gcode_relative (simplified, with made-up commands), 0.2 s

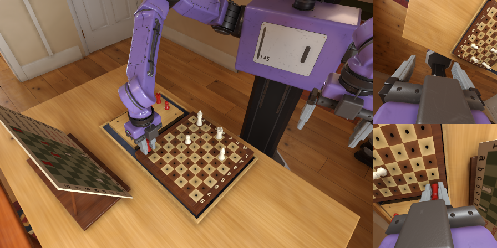R 587 -263 72, 0 0 -100, 97 -26 0, 19. L 469 162 270, 0 0 -100, 0 -100 0, 94. Camera 911 60 640, -60 -34 -72, -50 87 0

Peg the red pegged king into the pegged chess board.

T1 G91 G1 X-0.3 Y-0.6 Z-4.2 A0.0 B0.0 C0.0 S0.0
